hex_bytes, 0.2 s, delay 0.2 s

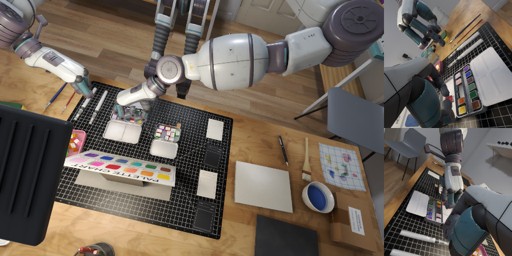R -264 556 395, 19 98 -9, 89 -21 -40, 0, tips 30 54 100, 26 60 154, 8 54 93. L -115 612 336, -6 93 -35, 99 10 12, 1, tips 24 -42 133, 27 -71 135, 9 -55 79. Base. Camera 654, 15 87 47, 99 -17 0

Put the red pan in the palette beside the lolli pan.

800800800800800800FFF8008008008008008008008008008377857F08217E18B4FFF800800800800800800800800800800800800
